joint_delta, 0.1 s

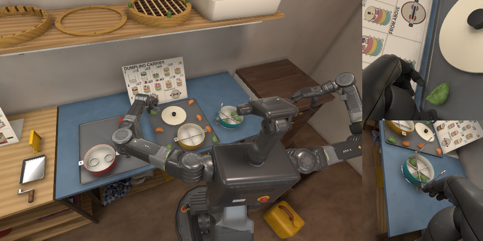R joints 123 85 -94 89 126 -96 -57, 371 -445 272, 0 0 -100, 34 94 0, 96, tips 15 -12 123, 21 106 124, 4 106 125, -13 107 122, -28 104 102. L joints 78 62 -80 78 86 -46 -24, 591 395 45, 12 17 -98, -82 58 0, 27, tips 15 -18 124, 15 -76 125, 6 -43 74, -10 -40 66, -22 -39 60. Torso joints 260. Base. Camera -262 324 985, 62 -10 -78, -9 -99 5

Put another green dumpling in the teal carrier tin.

Rt500500500r500500500l500500500 L474492497493492529501501t500500500i500500500m500500500r500500501l500500500 B500500500
